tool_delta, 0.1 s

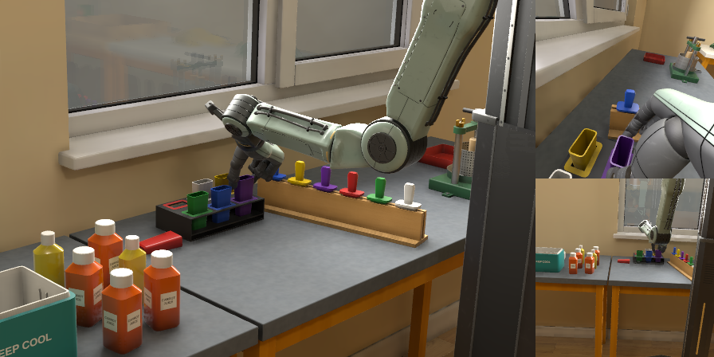R -32 600 1960, -31 88 35, 72 -2 69, 27, tips 20 23 148, 20 84 150, 8 54 75, -13 51 67. Base. Camera 702, 1 29 96, 100 -3 0

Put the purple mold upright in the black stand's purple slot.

R500499502500500500485t500506499i500494499m500499501r500500500 B500500500
